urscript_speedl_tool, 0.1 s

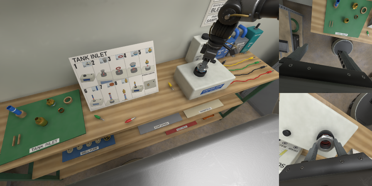R 349 475 515, 0 100 0, -49 -1 -87, 51. L -601 260 60, 0 100 0, 95 0 30, 110. Base. Camera 641, 0 82 57, 100 0 0

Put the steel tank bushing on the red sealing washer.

speedl(in_tool([0.005, 0.001, 0.022, 0.00, 0.00, 0.00]), a=5) # right
rq_move(155) # right
speedl(in_tool([0.000, 0.000, 0.000, 0.00, 0.00, 0.00]), a=5) # left
rq_move(0) # left
set_base([0.000, 0.000, 0.00])
